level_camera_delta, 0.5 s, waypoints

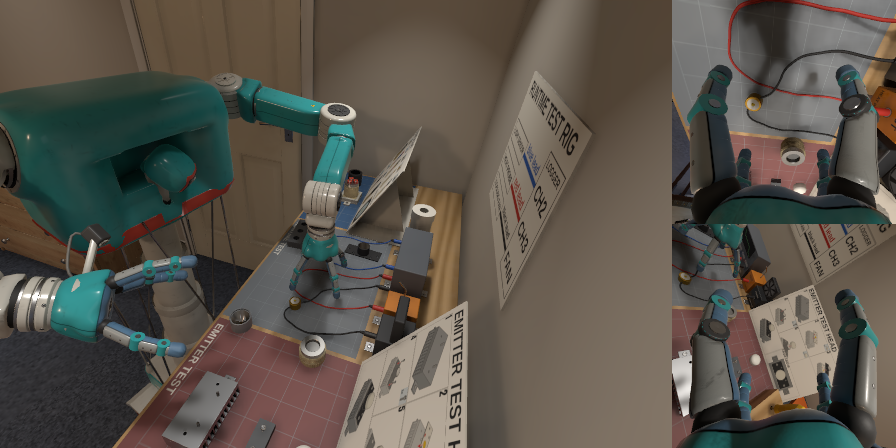R -192 353 291, 89 34 29, 35 -11 -93, 126, tips 0 -73 123, 72 0 123, 0 72 123, -72 0 123. L -10 558 575, 0 100 1, 82 0 57, 126, tips 0 73 123, 73 0 123, 0 -72 123, -73 0 123. Base. Camera 664, 3 58 82, 100 -5 0

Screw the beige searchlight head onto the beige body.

R501500501500500500500 L500500500500500500500t500500500m500500500r500500500 B552502445
